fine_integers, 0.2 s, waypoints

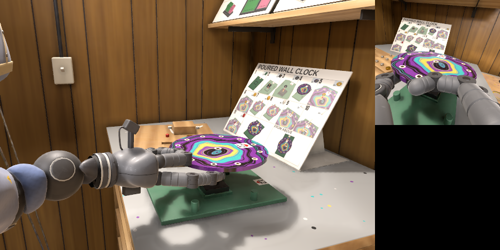R 564 -267 103, 94 31 -15, 33 -94 10, 81, tips 0 -81 174, 15 -26 119, -15 71 178. Camera 384 -804 337, 29 92 -27, 95 -30 0
56358,-26728,10311,-22280,-4798,-19553,8103,0,-8087,17396,1517,-2569,11884,-1517,7100,17825

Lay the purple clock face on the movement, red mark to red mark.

55336,-27016,8929,-22186,-4770,-19653,8154,0,-8099,17398,1517,-2600,11840,-1517,7188,17771
